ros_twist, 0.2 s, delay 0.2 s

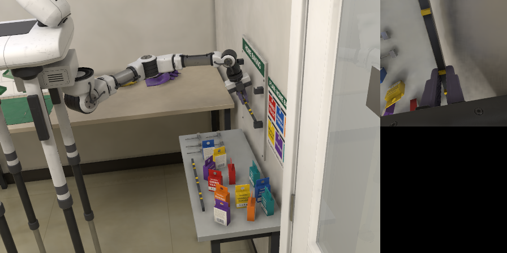R 936 151 264, 31 -1 -95, 95 -2 31, 10. Base. Camera 506 -1520 1093, 9 87 -48, 99 -14 -7

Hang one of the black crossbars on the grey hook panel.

twist: {linear: {x: 0.000, y: 0.000, z: 0.000}, angular: {x: 0.00, y: 0.00, z: 0.00}}
gripper: {position: 0.025}
cmd_vel: {linear: {x: 0.000, y: 0.000}, angular: {z: 0.00}}
